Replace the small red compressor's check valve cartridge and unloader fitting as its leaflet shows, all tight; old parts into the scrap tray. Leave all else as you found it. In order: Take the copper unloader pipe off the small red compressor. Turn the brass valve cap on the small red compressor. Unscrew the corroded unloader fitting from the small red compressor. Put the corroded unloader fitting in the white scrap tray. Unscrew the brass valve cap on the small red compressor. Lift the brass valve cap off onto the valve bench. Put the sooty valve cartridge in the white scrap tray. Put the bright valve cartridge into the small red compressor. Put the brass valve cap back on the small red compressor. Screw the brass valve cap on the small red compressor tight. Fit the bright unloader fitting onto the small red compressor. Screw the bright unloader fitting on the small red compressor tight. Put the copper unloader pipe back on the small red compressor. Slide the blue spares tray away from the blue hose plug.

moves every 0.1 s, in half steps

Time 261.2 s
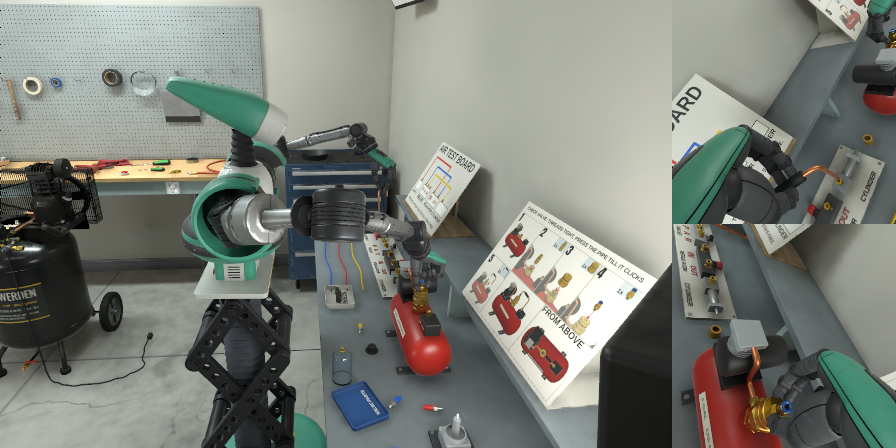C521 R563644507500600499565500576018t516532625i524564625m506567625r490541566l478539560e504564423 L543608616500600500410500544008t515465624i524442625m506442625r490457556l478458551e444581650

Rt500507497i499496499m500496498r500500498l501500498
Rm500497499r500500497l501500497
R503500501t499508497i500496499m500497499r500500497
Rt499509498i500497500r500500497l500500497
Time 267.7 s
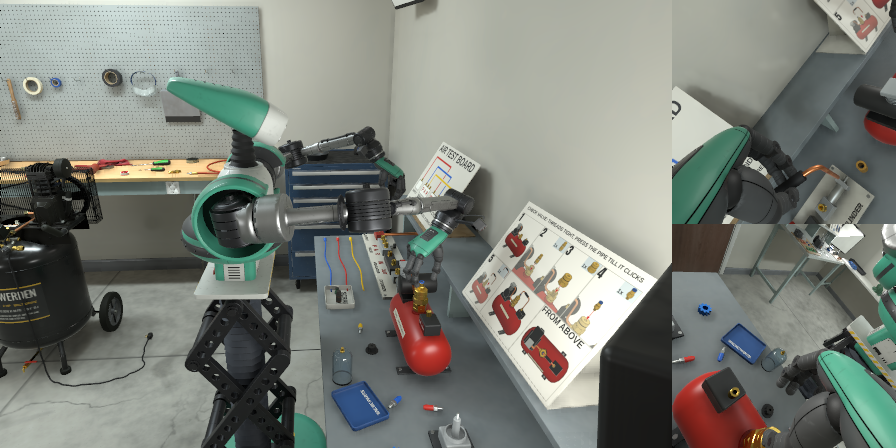C521 R562633496501600501417501445048t515516625i524579625m507578625r490540566l479539560e519571460 L548610588497600501404497527008t516465624i524442625m506442625r490457556l478458551e463585646

R495492454498402501500e482434471 L517504382500478504500
R495494454501402502500e480452452 L517506382502476504500
R495490456500402500500 L518506380501476502500
R495490456500400500500 L517508378501478502500
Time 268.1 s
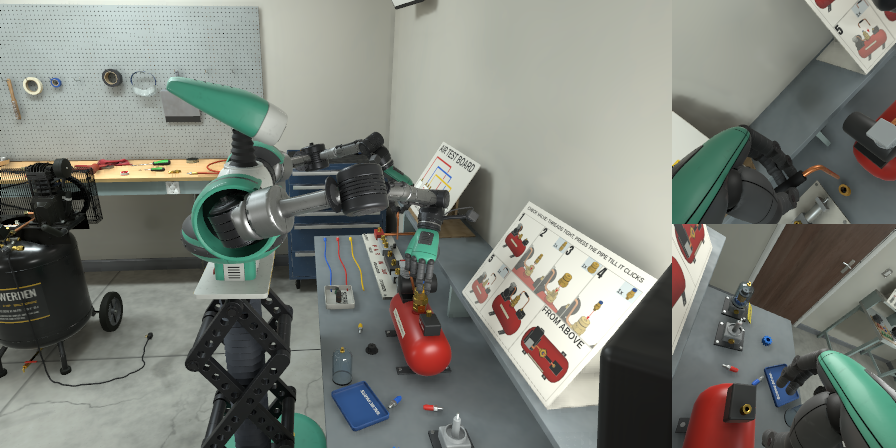C521 R561632487500600501471501404048t515516625i524579625m507578625r490540566l479539560e515559452 L551611565494600501401494511008t516465624i524442625m506442625r490457556l478458551e484585635

R494490457500400500500 L516506381502478504500
R494492457500402500500 L517508382502480504500
R493492455502406499500 L517508382501484502500
R492494449507412497500 L517508382500488500500e561490398
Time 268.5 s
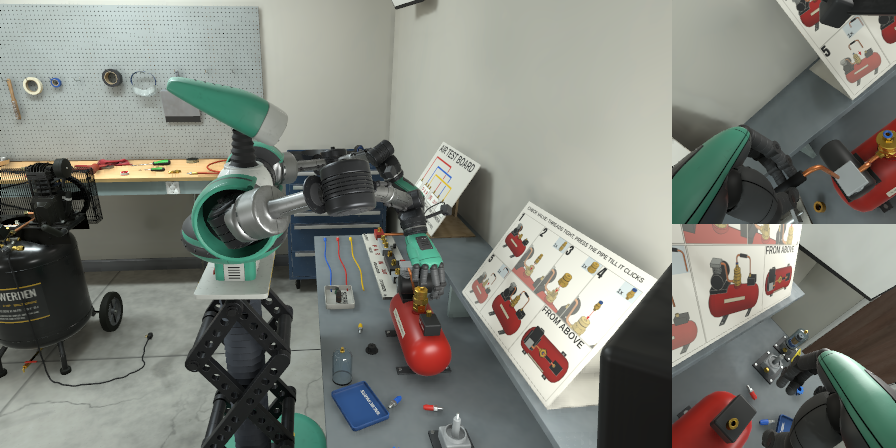C521 R560630478500600501539501408048t515516625i524579625m507578625r490540566l479539560e507554434 L555613541491600501400491497008t516465624i524442625m506442625r490457556l478458551e502585615

R487496442516420493500e411542358 L517510382e550488398
R482500431525430488500e384574346 L517510382500498500500e541492396
R481504419534440487500 L517510382e532494396
R479508415542446485500 L518512384e524494393
